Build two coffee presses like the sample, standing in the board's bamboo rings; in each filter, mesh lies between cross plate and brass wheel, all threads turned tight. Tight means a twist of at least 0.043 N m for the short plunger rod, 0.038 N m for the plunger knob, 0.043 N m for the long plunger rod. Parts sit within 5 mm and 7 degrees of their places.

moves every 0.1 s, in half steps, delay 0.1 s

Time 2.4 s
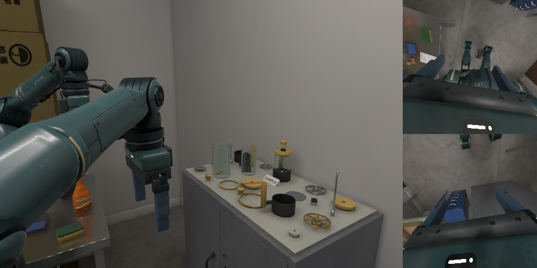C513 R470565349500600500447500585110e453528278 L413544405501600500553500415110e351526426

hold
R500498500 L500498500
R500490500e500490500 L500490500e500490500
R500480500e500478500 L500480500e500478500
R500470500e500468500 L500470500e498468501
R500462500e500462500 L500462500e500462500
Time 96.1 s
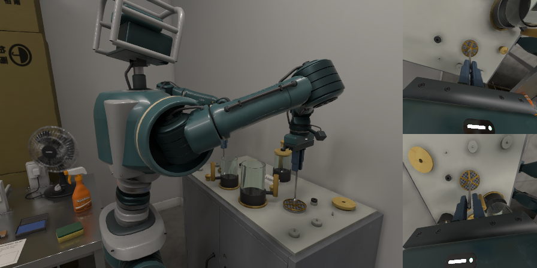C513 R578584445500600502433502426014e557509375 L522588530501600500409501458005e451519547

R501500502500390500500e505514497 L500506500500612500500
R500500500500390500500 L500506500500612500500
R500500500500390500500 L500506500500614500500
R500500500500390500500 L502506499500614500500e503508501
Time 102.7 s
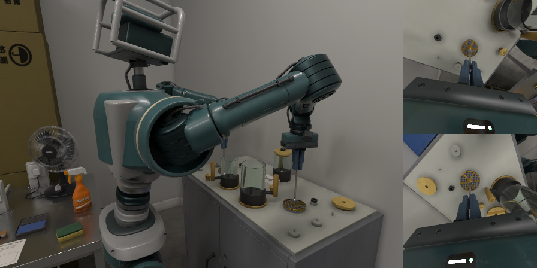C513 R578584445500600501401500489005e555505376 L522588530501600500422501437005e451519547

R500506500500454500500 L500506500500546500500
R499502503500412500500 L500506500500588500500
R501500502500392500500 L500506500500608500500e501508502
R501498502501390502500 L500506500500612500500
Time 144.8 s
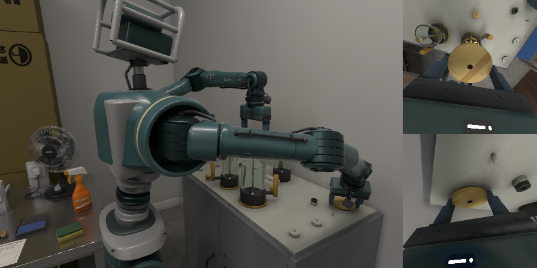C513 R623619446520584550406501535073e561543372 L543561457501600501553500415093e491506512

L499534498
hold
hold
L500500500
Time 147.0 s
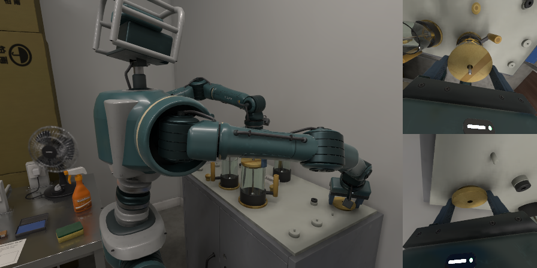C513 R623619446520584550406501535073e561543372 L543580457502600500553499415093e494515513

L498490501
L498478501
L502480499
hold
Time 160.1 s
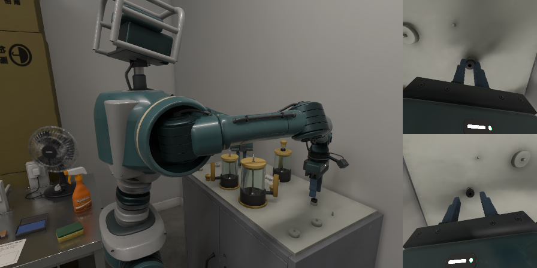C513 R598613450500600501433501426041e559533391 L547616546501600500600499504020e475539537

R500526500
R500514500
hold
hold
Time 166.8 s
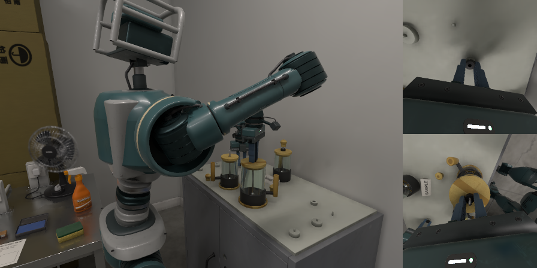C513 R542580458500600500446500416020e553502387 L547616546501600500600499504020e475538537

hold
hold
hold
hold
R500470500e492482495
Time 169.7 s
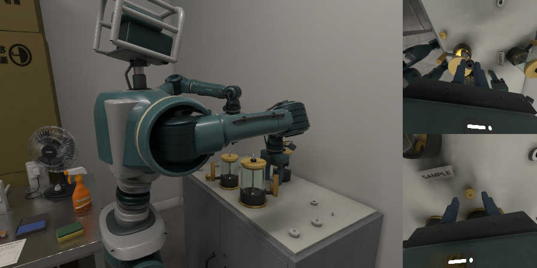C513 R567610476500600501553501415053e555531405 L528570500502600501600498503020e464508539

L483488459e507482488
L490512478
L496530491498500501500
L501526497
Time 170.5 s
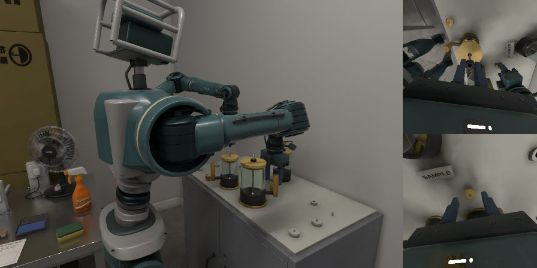C513 R567610476500600501553501415053e555531405 L525572492501600500600499503020e466508538

hold
R500522500500500500488 L500508500
R500542500 L498518501
R500542500 L499522503
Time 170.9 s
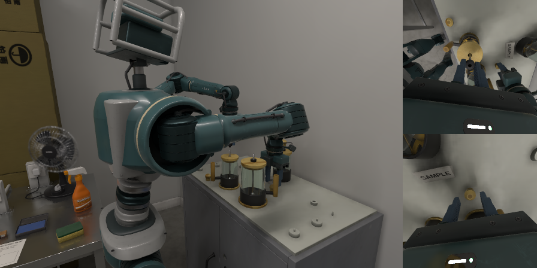C513 R567615476500600501553501415041e555534405 L525574492501600500600499503020e466509538

R500528500 L501516502
R500514500 L500508500
hold
hold
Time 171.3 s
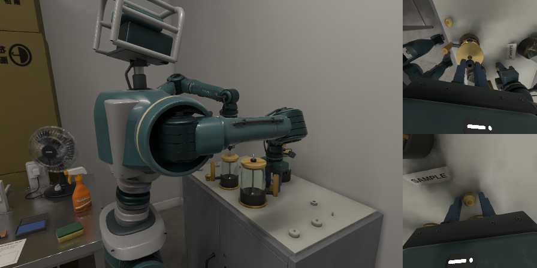C513 R567618476500600501553501415041e554536406 L525576492501600500600499503020e466510538

R500500500500500500460
hold
L500500500
hold
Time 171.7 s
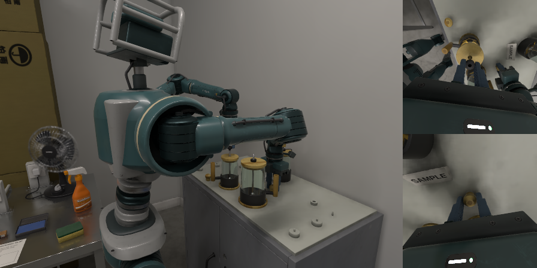C513 R567618476500600501553501415027e554536406 L525576492501600500600499503020e466510538

hold
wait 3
L500516500
L500530500
L500530500
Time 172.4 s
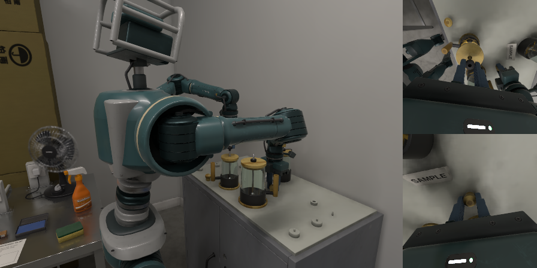C513 R567618476500600501553501415027e554536406 L525578492501600500600499503020e467511538

L500520500
L499510498
hold
hold
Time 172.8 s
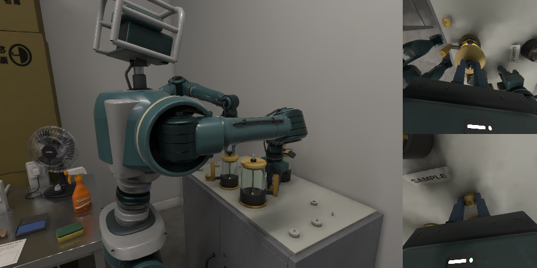C513 R567618476500600501553501415027e554536406 L525582492501600500600499503020e467513538

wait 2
L502502499
L503504501
L503506501
L500508500
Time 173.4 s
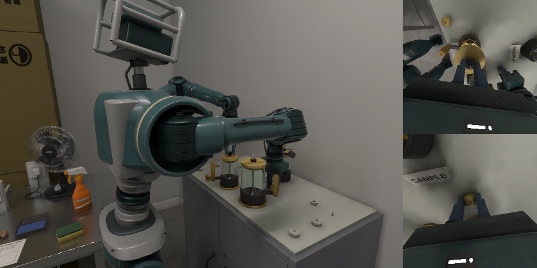C513 R567618476500600501553501415027e554536406 L525583492501600500600499503020e468513538

hold
hold
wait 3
L500498500
L500492500
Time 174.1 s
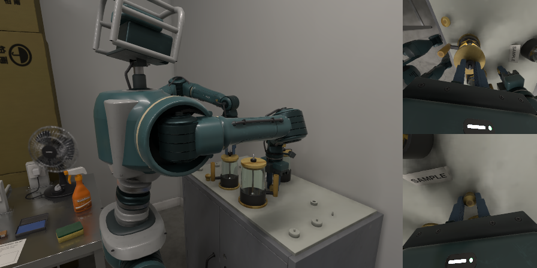C513 R567618476500600501553501415027e554536406 L525583492501600500600499503020e468513538

L500492500
hold
L500502500
L500506500
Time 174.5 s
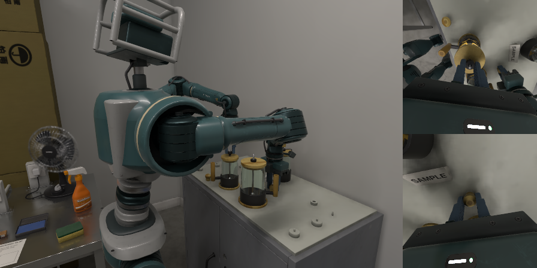C513 R567618476500600501553501415027e554536406 L525582492501600500600499503020e468513538

L500508500
L500508500
L500506500
hold
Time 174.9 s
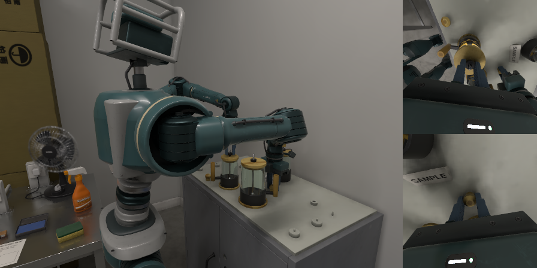C513 R567618476500600501553501415027e554536406 L525583492501600500600499503020e468513538

hold
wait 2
L500504500
L500508500
L500508500
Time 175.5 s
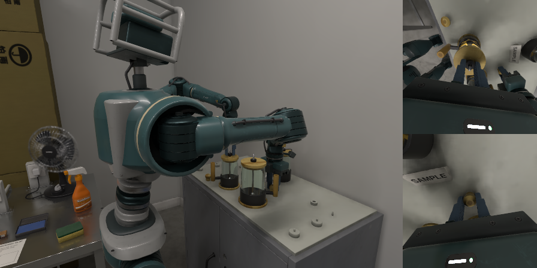C513 R567618476500600501553501415027e554536406 L525584492501600500600499503020e468514538

L500504500500500500512
hold
hold
hold
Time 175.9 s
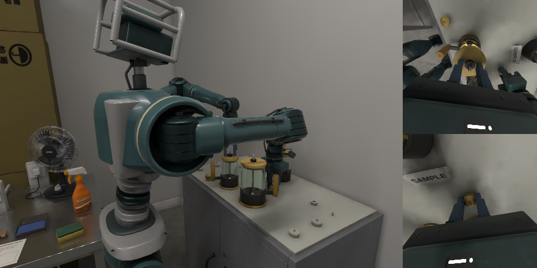C513 R567618476500600501553501415027e554536406 L525585492501600500600499503032e468514538

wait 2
L500472500e495480496
L498444501
L497440502
L493454504500496500500
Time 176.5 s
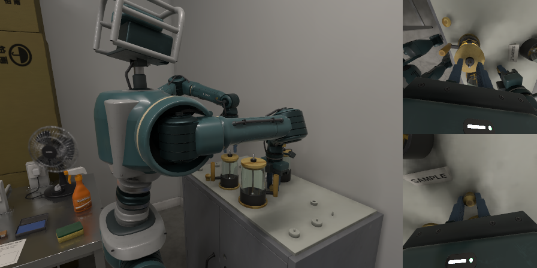C513 R567618476500600501553501415027e554536406 L525577492502600500600498503032e466509538

L492474505501478502500
L488490508503454501500
L485500510503430501500
L483504514503416501521e486482500
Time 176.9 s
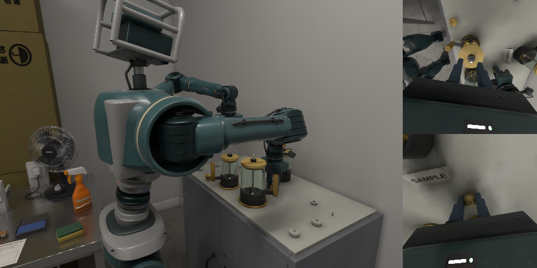C513 R567618476500600501553501415027e554536406 L523572494501600501596498527032e463507539

L479506516502410503500e483480499
R500496500 L477506515502408503500
R500470500 L475506514502408503500
R500440500 L477504515502408503500
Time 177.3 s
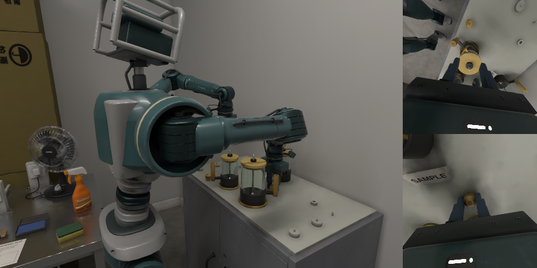C513 R567617476500600501553501415027e555535405 L518574497498600502559499581053e459504539

R500414500 L475504514502408503500
R499400498498500501500 L474506515502408503500e476488504
R496392498 L475506514499410503500e474488505
R491396494498496501500 L478506514499410503500e474492508
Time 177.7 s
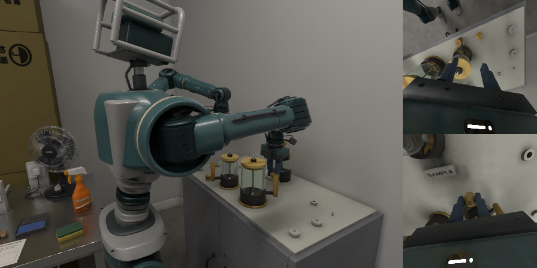C513 R567598476500600501553501416027e555524402 L513575500495600500494500600053e454502540

R485412488500480500500 L477508513499408503500e474496508
R481434486500460500500 L479510511498408504500e471496507
R482454488500436500500 L482510509498408504500e472506511
R485470491498416501500 L483510511498408504500e470520517
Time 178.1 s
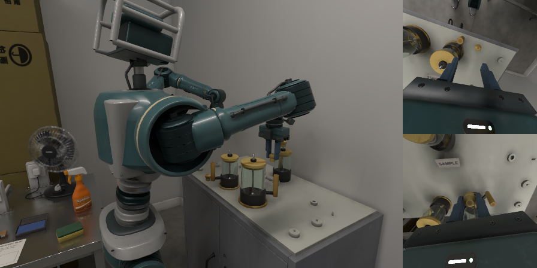C513 R564581473500600501570501429027e555516398 L508577502495600494432501573053e448502542

R487478492498408501500 L485514510497408502500e468520516
R486478490500406500500 L487516509496408501500e466526517
R485478488500406500500 L487518509498412501500e466526517
R482480488500406500500 L487526509498420501500e470538520
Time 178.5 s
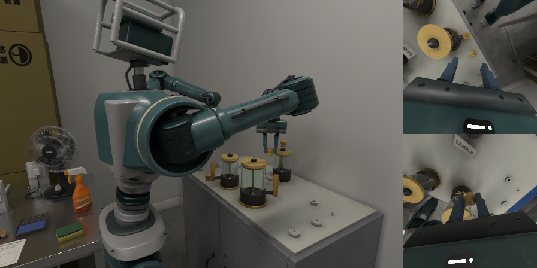C513 R560575471500600501599500489027e556515395 L505580505500599489401501514053e441507546

R482482488501406502500 L483552511498452501500
R481482486499406503500 L482580512e486550519
R481484486498406501500 L488596508500498500500e503558515
R481484486500406500500 L495598503
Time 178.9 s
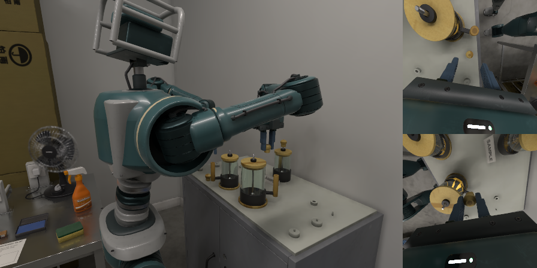C513 R556571468499600501583500556027e557515392 L502593507503599488401501484053e439518550

R478484485500406500500 L500580500
R477484484500406500500 L499560498e510540505
R478484485500406500500 L499532498
R478484485500406500500 L500510500
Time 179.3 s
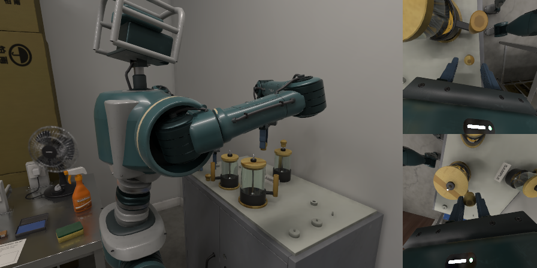C513 R552568465500600501527499596027e557515389 L502609507502599488401501484053e442526551

R480484484500406500500e502500489
R480484484498406501500e501496487
R478484485498406501500e501498490
R478486485500406500500e502502489
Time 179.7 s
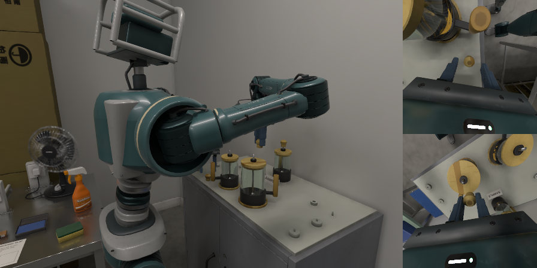C513 R547564462500600501458499591027e558515386 L502609507503599488401501484053e442526551

R483488489500408500500
R490492492500412500500
R490498492498434501500
R487504492500460500500
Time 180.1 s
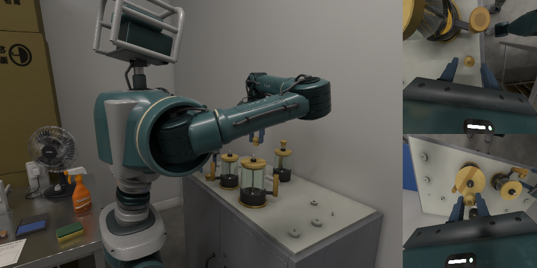C513 R544562459500600501411500545027e558517385 L502609507503599488401501484053e442526551

R488518493500480500500
R494530494
R498524497
R500510500
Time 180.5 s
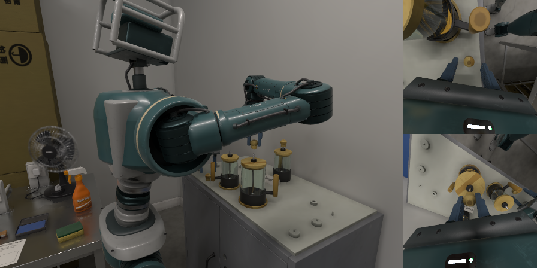C513 R542566458500600501406500533027e559519384 L502609507503599488401501484053e442526551

hold
hold
hold
R498508501 L501520502500500500488
R497516499 L501540502
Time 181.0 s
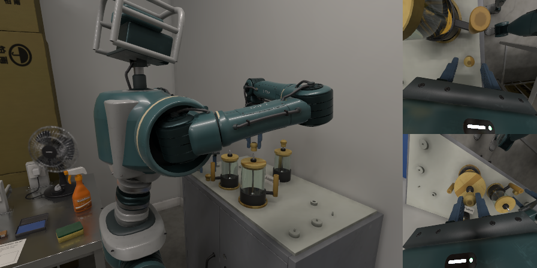C513 R542567458500600501406500534027e559520384 L502609507503599488401501484053e442527551

R499520498 L499540503500498500500
R500516500 L500528500
R500510500 L499514498
hold
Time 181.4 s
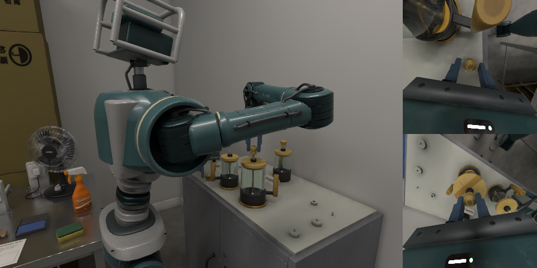C513 R542570458500600501406500534027e559521384 L502617507503599488401501483041e444529550

hold
L500500500500500500460
hold
hold
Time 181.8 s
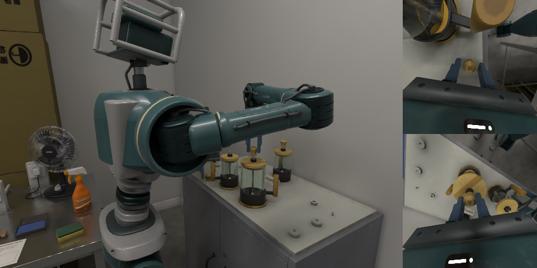C513 R542571458500600501406500534027e560521384 L502617507503599488401501483032e444529550

hold
hold
hold
R500504500
R500508500500506500500
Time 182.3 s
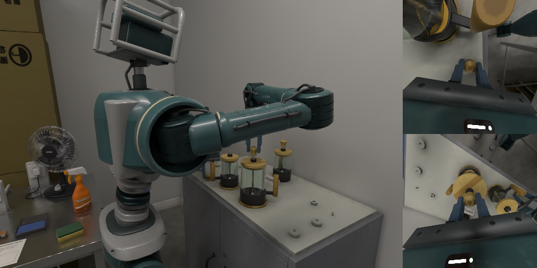C513 R542571458500600501406500534027e560521384 L502617507503599488401501483027e444529550

R500508500500546500500
R500504500500588500500e498486497
R500504500500606500500
R500504500500610500500
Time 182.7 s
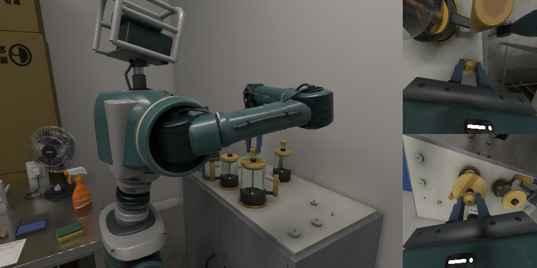C513 R542571458500600501428499570027e559519384 L502617507503599488401501483027e444530550

R500504500500612500500 L501500502
R500504500500612500500
R500504500500612500500e497486499
R500504500502612499500
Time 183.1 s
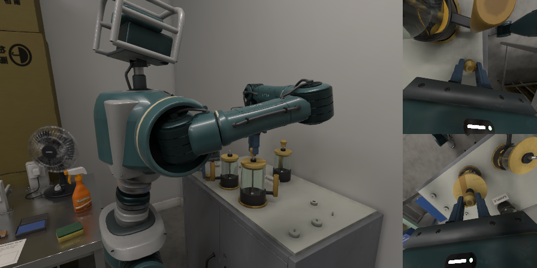C513 R542571458500600501502499600027e559517384 L502617507503599488401501483027e444530550

R500504500502612499500
R501504502500612500500
R501504502500612500500e496482501
R500504500500612500500 L500500500
